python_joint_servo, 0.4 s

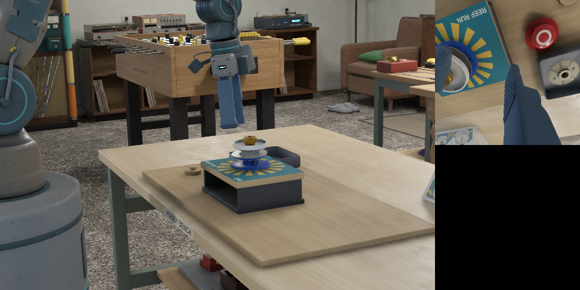R joints -12 22 110 -6 42 50, 545 89 163, 11 -5 -99, 56 83 2, 68. Torso joints 145. Camera -70 -1352 460, 36 91 -22, 93 -37 -4
arm.servo_j([-0.205, 0.385, 1.919, -0.106, 0.737, 0.880])
arm.gripper.move(0.068)
torso.move(0.145)

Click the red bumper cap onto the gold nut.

arm.servo_j([-0.323, 0.425, 2.013, -0.027, 0.440, 0.308])
